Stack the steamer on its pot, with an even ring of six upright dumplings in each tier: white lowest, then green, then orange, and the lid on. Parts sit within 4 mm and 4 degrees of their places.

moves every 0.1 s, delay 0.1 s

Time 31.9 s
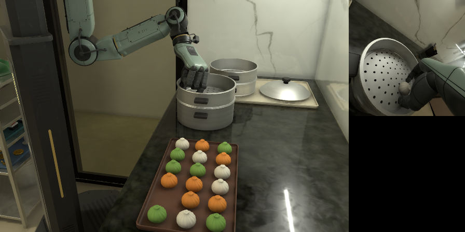C526 R513604510481597485560500420029t519523649i520590650m508553584r487549575e420572535

R501488500m500500505r500499504
R501476498
R500467493r500500502
R499464485
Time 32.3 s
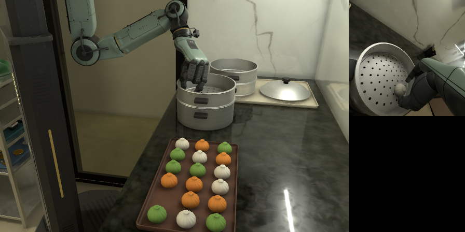C526 R513594508481597486560500420029t519523649i520590650m508552589r487548579e423572535

R498477468500498501500
R498493453500497501500
R497502447500497500500
R497506447499497499500
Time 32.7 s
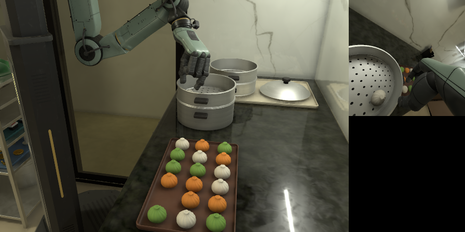C526 R512589490481597486563501422029t519523649i520590650m508553589r487548580e426572535

R497508448499497500500
R497508448499497500500
R497509448499496499500
R497510448499496499500
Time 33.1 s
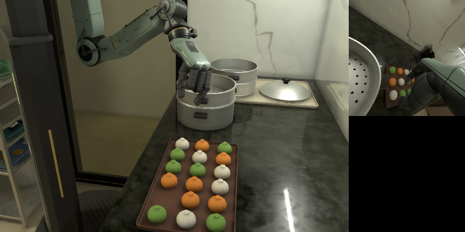C526 R511592467482597485567501426029t519523649i520590650m508553589r487548580e429572532

R497511448498496500500
R498511448498496500500
R497512448499496499500
R497512448499496499500
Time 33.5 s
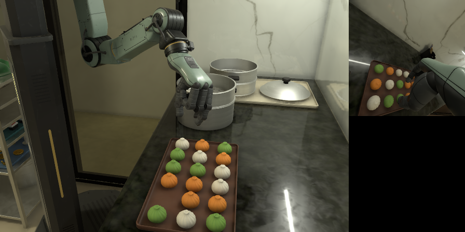C526 R510597444483597484572501430029t519523649i520590650m508553589r487548580e435571525

R497512448499496499500
R498512448499496500500
R498513449499496500500
R498514449499496499500
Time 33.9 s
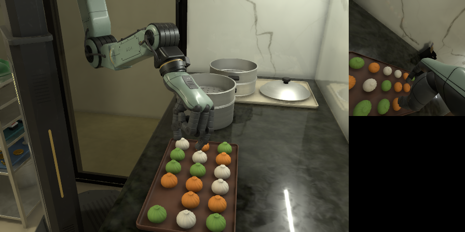C526 R509602420484597483576501435029t519523649i520590650m508553589r487548580e441568512

R497514449499496499500
R497514449499497499500
R497515449499497499500
R498516451499497500500
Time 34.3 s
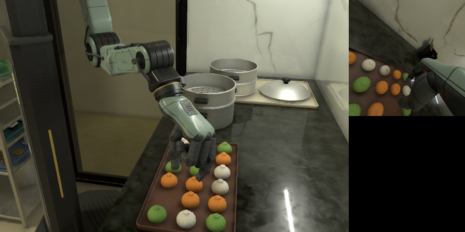C526 R507609397485597482579501439029t519523649i520590650m508553589r487548580e446562496

R498516459499498500500
R499514469499498499500
R500509484
R500503496
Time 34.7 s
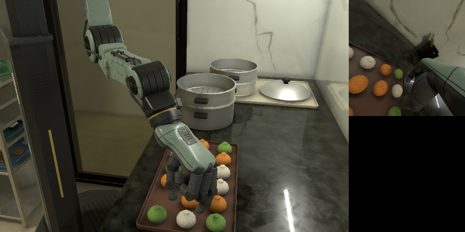C526 R507614383486597482581501441029t519523649i520590650m508553589r487548580e449555485

hold
hold
hold
hold
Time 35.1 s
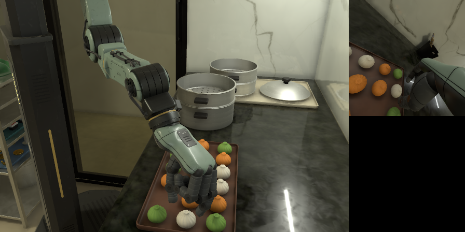C526 R507614383486597481581500441029t519523649i520590650m508553589r487548580e449555485

R501512500
R501523501
R500523501
R500516500
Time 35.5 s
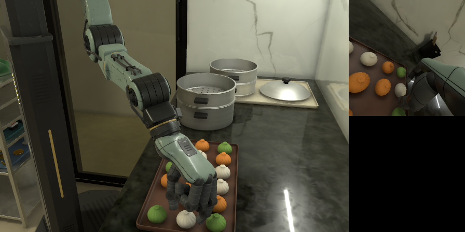C526 R507622383486597481581500441029t519523649i520590650m508553589r487548580e449555484

R500508500
hold
hold
hold
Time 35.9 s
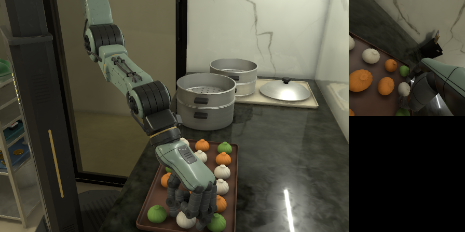C526 R507624383486597481581500441029t519523649i520590650m508553589r487548580e449555484

hold
Rt500504500i500497500
Rt500507500i500494500
Rt500510500i500491500
Rt500511500i501489500
Rt500500499i500499500
